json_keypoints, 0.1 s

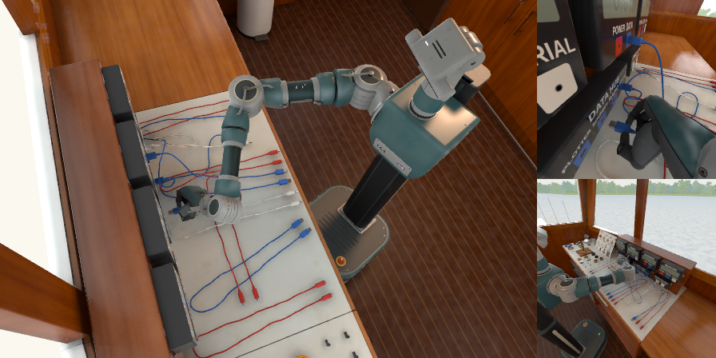R 647 -295 875, 48 -18 -86, -34 -94 1, 5, tips 18 32 107, 18 59 109, 6 45 62, -10 43 55, -22 42 50. Base. Camera 810 165 1985, -36 -30 -89, -75 65 8
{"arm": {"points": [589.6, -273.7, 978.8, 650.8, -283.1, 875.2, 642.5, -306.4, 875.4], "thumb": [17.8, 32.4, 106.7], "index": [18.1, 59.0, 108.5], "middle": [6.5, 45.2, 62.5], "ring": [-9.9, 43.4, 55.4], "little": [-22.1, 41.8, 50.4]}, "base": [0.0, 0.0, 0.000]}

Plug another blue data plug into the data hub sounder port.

{"arm": {"points": [592.1, -274.4, 979.8, 656.2, -287.0, 878.7, 649.6, -305.9, 878.8], "thumb": [17.9, 37.8, 103.8], "index": [19.1, 52.4, 105.0], "middle": [6.5, 45.0, 62.7], "ring": [-9.9, 43.0, 55.4], "little": [-21.8, 41.8, 50.3]}, "base": [0.0, 0.1, 0.000]}
